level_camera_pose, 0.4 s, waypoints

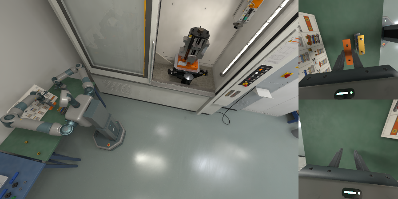R -1158 1382 942, 0 100 0, -98 0 20, 46. L -1197 1303 666, 0 100 0, 98 0 -20, 27. Base. Camera 1460, 5 85 52, 100 -5 0
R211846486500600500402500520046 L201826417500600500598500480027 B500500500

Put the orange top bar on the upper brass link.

R210846485 L206826416500600500598500480015
